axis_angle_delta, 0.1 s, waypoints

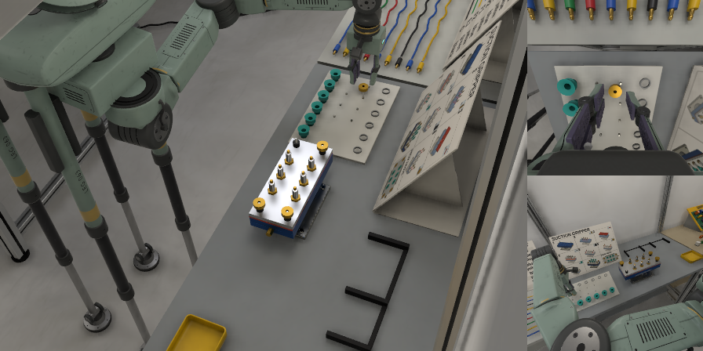R 543 490 897, 0 0 -100, 99 12 0, 36. Base. Camera 1073 -720 2029, -39 53 -75, 85 52 -8

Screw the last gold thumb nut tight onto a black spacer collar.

position: 0.1 0.0 -0.9; rotation: 0.36 -0.17 -0.92 0.5
base: 0.0 0.0 0.0
